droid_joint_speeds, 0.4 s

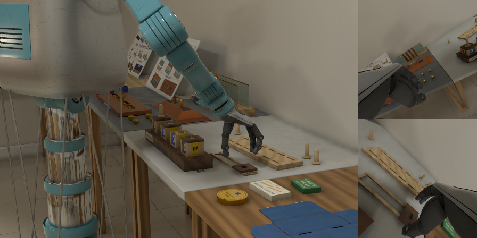R joints -44 52 2 107 -2 -37 76, 237 -479 62, 0 0 -100, 87 -49 0, 71, tips 15 3 124, 21 89 125, 4 89 126. L joints -18 72 -11 130 43 -38 32, 338 285 218, 0 -15 -99, -94 34 -5, 12, tips 15 -33 124, 21 -60 126, 4 -61 125. Torso joints 438. Base. Camera -1142 -1380 553, 75 61 -23, 63 -78 -3

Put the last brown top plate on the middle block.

[0.18, -0.05, -0.12, -0.29, 0.00, 0.19, -0.06, 0.26, 0.000, 0.000, 0.000, 0.000, 0.000, 0.000, 0.000, 0.000, 0.000, 0.01, 0.00, 0.00, 0.00, 0.00, -0.01, 0.00, 0.88, 0.000, 0.000, 0.000, 0.000, 0.000, 0.000, 0.000, 0.000, 0.000, 0.000, 0.000, 0.000, 0.000]
